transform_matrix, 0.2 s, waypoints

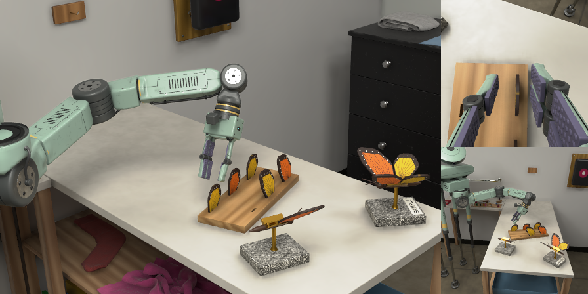R 695 185 120, -30 -43 -85, -81 58 0, 36. Camera 534 -1388 852, 11 92 -39, 99 -13 -4
matrix: -0.496 -0.814 -0.304 0.695 -0.689 0.581 -0.432 0.185 0.528 -0.005 -0.849 0.120; gripper: 0.036

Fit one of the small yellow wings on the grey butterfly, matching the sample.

matrix: -0.506 -0.803 -0.314 0.694 -0.685 0.595 -0.420 0.190 0.525 0.003 -0.851 0.119
